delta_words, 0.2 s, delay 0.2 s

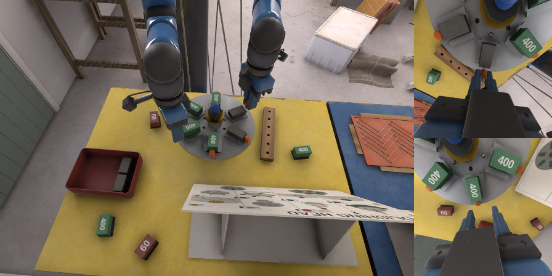R -82 516 362, 0 100 0, 43 0 -90, 41. L 138 531 479, -1 100 -1, -44 0 90, 14. Base. Camera 645, 1 84 55, 100 -1 0

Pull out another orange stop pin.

R right 74 up 2 near 59 tipaway 0 L right 43 up 19 away 19 tipaway 0 close 14 B500500500
